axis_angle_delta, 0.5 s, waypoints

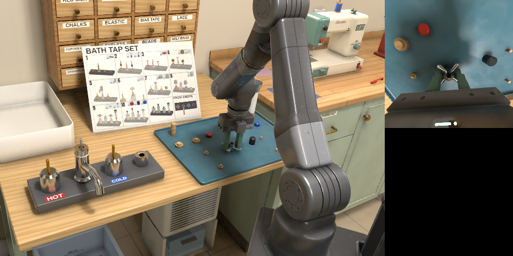R 313 -386 25, 0 0 -100, -79 -62 0, 34. Camera 158 769 760, 22 -83 -51, -95 -30 9

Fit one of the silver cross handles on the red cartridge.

position: 0.5 0.4 2.1; rotation: 0.38 0.30 0.87 0.5; gripper: 0.0
